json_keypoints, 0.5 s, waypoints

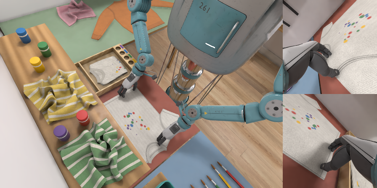R 343 -170 16, 1 0 -100, 99 -14 1, 61, tips 15 9 124, 21 85 125, 4 85 125. L 389 148 16, 0 0 -100, -99 13 0, 61, tips 15 -9 124, 21 -84 125, 4 -84 125. Base. Camera 732 179 866, -44 -29 -85, -69 71 11
{"right": {"points": [341.7, -170.0, 135.6, 302.6, -163.9, 15.3, 383.1, -175.3, 16.0], "thumb": [15.0, 8.6, 124.3], "index": [20.9, 84.9, 125.4], "middle": [4.0, 84.8, 125.4]}, "left": {"points": [388.1, 148.5, 135.5, 348.6, 153.7, 15.4, 428.4, 142.9, 15.7], "thumb": [15.0, -8.8, 124.3], "index": [20.8, -84.4, 125.4], "middle": [4.1, -84.3, 125.2]}, "base": [0.0, 0.0, 0.000]}

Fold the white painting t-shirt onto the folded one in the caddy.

{"right": {"points": [342.2, -169.9, 132.5, 309.8, -165.7, 12.5, 374.4, -174.9, 12.5], "thumb": [14.8, 16.4, 124.3], "index": [20.9, 76.6, 125.4], "middle": [4.1, 75.7, 125.1]}, "left": {"points": [387.4, 148.7, 133.0, 356.1, 153.3, 12.8, 419.7, 144.1, 13.1], "thumb": [15.0, -16.6, 124.3], "index": [20.8, -76.5, 125.4], "middle": [4.1, -75.3, 125.0]}}
